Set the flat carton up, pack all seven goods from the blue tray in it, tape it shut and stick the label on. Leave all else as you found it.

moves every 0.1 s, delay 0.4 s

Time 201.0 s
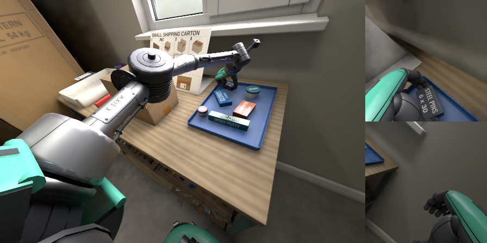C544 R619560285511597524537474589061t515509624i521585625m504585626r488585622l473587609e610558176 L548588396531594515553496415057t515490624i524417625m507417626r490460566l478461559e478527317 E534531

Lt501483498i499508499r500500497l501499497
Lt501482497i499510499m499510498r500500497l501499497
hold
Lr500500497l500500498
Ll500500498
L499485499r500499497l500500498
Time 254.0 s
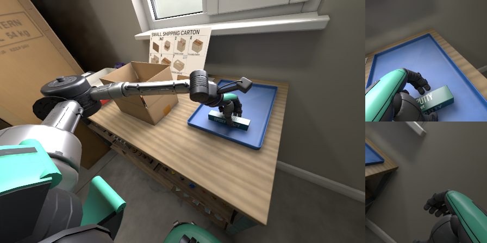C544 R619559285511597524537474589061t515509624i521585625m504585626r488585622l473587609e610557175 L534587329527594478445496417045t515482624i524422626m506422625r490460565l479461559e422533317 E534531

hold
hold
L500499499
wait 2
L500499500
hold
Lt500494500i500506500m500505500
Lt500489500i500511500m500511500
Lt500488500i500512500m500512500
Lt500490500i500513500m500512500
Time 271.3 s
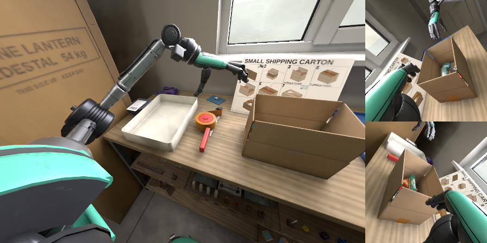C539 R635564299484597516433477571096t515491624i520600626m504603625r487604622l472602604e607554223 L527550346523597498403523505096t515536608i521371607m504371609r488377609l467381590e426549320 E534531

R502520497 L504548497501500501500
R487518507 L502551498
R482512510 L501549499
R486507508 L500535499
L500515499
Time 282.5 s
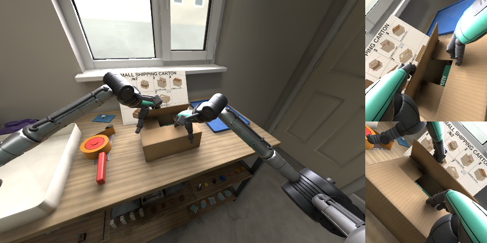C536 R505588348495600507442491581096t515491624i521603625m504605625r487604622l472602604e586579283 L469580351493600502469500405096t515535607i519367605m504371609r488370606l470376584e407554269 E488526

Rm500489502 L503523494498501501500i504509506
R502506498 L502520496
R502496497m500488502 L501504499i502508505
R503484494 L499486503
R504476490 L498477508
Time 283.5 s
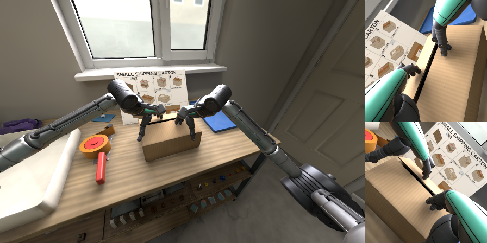C536 R506581344496600505441494581093t515491624i521603625m504594626r487604622l472602604e585577285 L470584348492600500468497405096t515535607i523375611m504371609r488370606l470376584e406556267 E488526

R500477499 L500476500i498495497
R500492499m500502500
R500499500 Li499498498
Li500499499
hold
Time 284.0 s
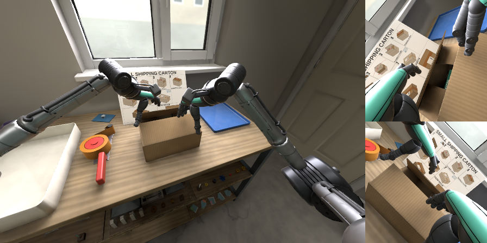C536 R508566339497600505441494581096t515491624i521603625m504602625r487604622l472602604e585572288 L468571354494600504468502405096t515535607i522375610m504371609r488370606l470376584e408550269 E488526

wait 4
R489494508506500504500t500508500i500495500m500494500r500494500l500496502 L485495492500504498500t500496504i500505504m500505504r500506505l501503504
R479488517511500508500t500513500i500490500m500489500r500489500l500491504 L470490483499509495500e472500479
R475487517512501508500t500513500i500488500m500488500r500488500 L460488477498512493500t500496504i500505504m500505504r500506504l501502503
R475489514511501507500t500512500i500489500m500488500r500488500l500494503 L457488473497514492500t500497503i500503503m500503503r500503502l501503503
R475492512510501506500t500513500i500488500m500488500r500488500l500492502 L457491470497516491500i500502502
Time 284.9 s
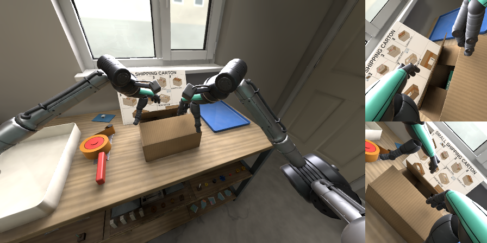C536 R508566339497600504441495581096t515491624i521603625m504604625r487604622l472602604e585571289 L468570354494600504468502405096t515535607i521371608m504371609r488370606l470376584e408550270 E488526

R474492512509501506500t500506500i500489500m500488500r500489500l500490502 L459495469496518490500t500499500m500501500
R473493511509500506500t500504500i500496500m500495500r500495500 L466504469495520489500t500493504i500506503m500503501
R472493510509500506500t500499500m501500500r500497500l500495500 L475512470495521488500t500499500i500501500m500501500
R473495509508501505500t500509500i500496500m500499500 L485520472496520488500t500497502i500503501m500501501
R476495507506501505500t500501500i500498500m500498500l500499500 L493522477496518489500t500494503i500504502m500502501
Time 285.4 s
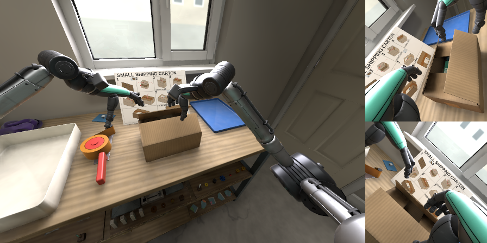C536 R495560348484596523445472578061t515510624i521586626m504586625r487586622l472591608e578573291 L449565341507600501448505415096t515529613i521377613m504377615r488377611l471381590e392551255 E488526

R486497504504500503500t500505500i500497500r500499500l500499500 L498515486497511493500t500492504m500503501
Rt500498500i501500500 L500505495t500504497i500496498m500498499
Rm500499500 L501501499500501500500t500507496
R501500499
L500500500
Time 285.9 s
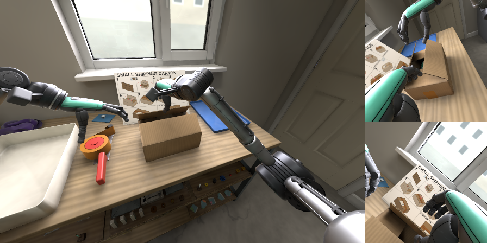C536 R481557354476590536449456574047t515517624i521578626m504580625r488580622l472581609e569574293 L439572326526596488423513437096t515525616i521382616m504380616r488377611l471381590e386558243 E488526

Ri499500500
hold
B502503503
B509510513
B517519525
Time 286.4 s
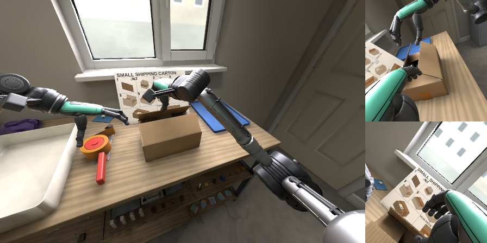C536 R479556354475589538449455573048t515515624i522578626m504578625r488579622l472581609e569574293 L438573325527595487421514440096t514528614i521378614m504378615r488377611l471381590e386559243 E488526

B523526535
B526531540
B526531540
B522526534
B515517524
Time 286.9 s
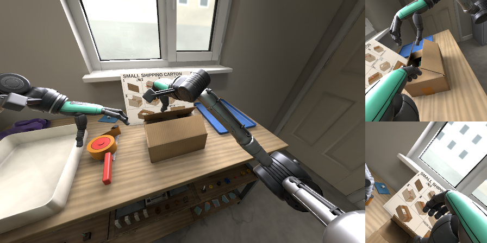C536 R479556354474589538449454573048t515515624i521578626m504578625r488579622l472581609e567575294 L438573325527596487421514440096t515528614i521378614m504378615r488377611l471381590e384559244 E488526

B507508512
hold
hold
L501499499
hold
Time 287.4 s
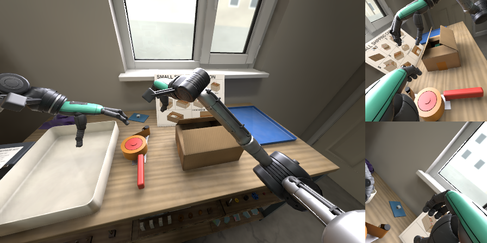C536 R480557354475589538449455573048t515515624i521578626m504578625r488579622l472581609e569574293 L439574324528595486421515440096t515528614i521378614m504378615r488377611l471381590e387559242 E488526

hold
hold
hold
hold
hold
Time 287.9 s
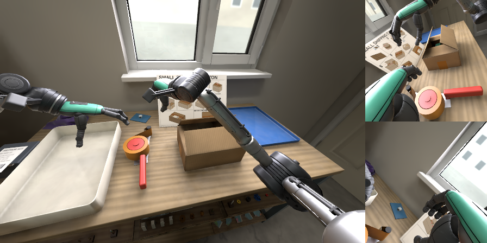C536 R479556354475589538449455573048t515515624i521578626m504578625r488579622l472581609e569574293 L439573325527595487421514440096t515528614i521378614m504378615r488377611l471381590e386559243 E488526

L513507514
L526516527
L531524532
L527530530500500500500
L521536522
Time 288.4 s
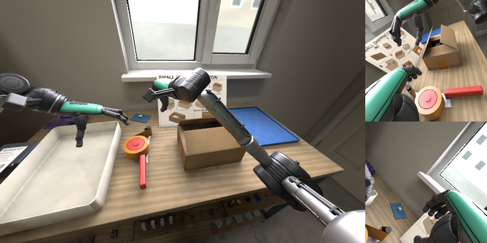C536 R479556354475589538449455573048t515515624i521578626m504578625r488579622l472581609e569574293 L439573325527595487421514440096t515528614i521378614m504378615r488377611l471381590e387559245 E488526

L514538515
L507525507
hold
L500500500
hold
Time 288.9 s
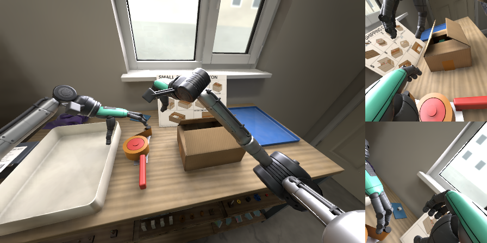C536 R479556354475589538449455573048t515515624i521578626m504578625r488579622l472581609e568574293 L452589339527595485421514441096t515528614i521378614m504378615r488377611l471381590e398565256 E488526

L500501500
L500509500
L501518500500501500500
L501523500
L501523500
